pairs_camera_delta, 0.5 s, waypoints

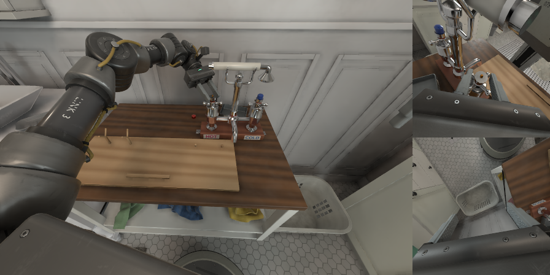R 462 -23 292, 0 71 70, -96 -19 20, 110. L 23 -157 555, 52 84 -11, -78 43 -45, 38. Base. Head 16 44. Camera 458, 0 -72 -70

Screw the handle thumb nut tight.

R: position x=-1 y=+0 z=-1 | L: position x=+0 y=+0 z=+0 rotation rx=+0.1 ry=-10.0 rz=-10.0 | base forward=+0 left=+0 turn_left=+0.0
